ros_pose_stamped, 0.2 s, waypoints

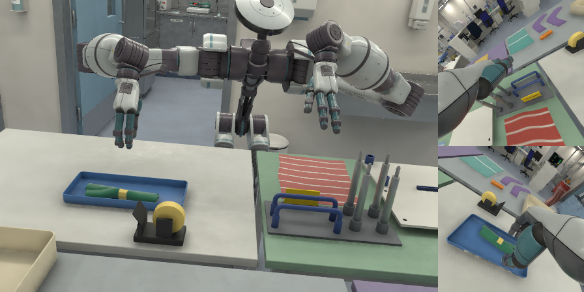R 745 -447 989, 0 1 -100, 99 -10 0, 56, tips 21 19 153, 30 96 154, 6 96 154. L 760 94 1079, 0 0 -100, -100 -2 0, 35, tips 72 -128 92, 38 -177 119, 6 -189 125. Base. Camera 1891 -270 1459, -92 7 -39, 4 100 8
right_pose: {position: {x: 0.7450, y: -0.4465, z: 0.9887}, orientation: {x: -0.743, y: -0.669, z: -0.003, w: 0.003}}
right_gripper: {position: 0.0565}
right_thumb: {thumb_x: 0.0214, thumb_y: 0.0194, thumb_z: 0.1533}
right_index: {index_x: 0.0300, index_y: 0.0961, index_z: 0.1545}
right_middle: {middle_x: 0.0058, middle_y: 0.0965, middle_z: 0.1543}
left_pose: {position: {x: 0.7600, y: 0.0938, z: 1.0793}, orientation: {x: 0.715, y: -0.700, z: -0.001, w: 0.002}}
left_gripper: {position: 0.0350}
left_thumb: {thumb_x: 0.0724, thumb_y: -0.1278, thumb_z: 0.0917}
left_index: {index_x: 0.0378, index_y: -0.1771, index_z: 0.1194}
left_middle: {middle_x: 0.0063, middle_y: -0.1892, middle_z: 0.1254}
base: {forward: 0.0000, left: 0.0000, turn_left: 0.000}

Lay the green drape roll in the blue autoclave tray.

right_pose: {position: {x: 0.7463, y: -0.4467, z: 0.9876}, orientation: {x: -0.743, y: -0.669, z: -0.002, w: 0.005}}
right_gripper: {position: 0.0562}
right_thumb: {thumb_x: 0.0215, thumb_y: 0.0196, thumb_z: 0.1530}
left_pose: {position: {x: 0.7609, y: 0.0935, z: 1.0787}, orientation: {x: 0.715, y: -0.700, z: -0.002, w: 0.002}}
left_gripper: {position: 0.0345}
left_thumb: {thumb_x: 0.0730, thumb_y: -0.1280, thumb_z: 0.0914}
left_index: {index_x: 0.0377, index_y: -0.1775, index_z: 0.1186}
left_middle: {middle_x: 0.0057, middle_y: -0.1893, middle_z: 0.1257}
base: {forward: 0.0000, left: -0.0001, turn_left: 0.000}
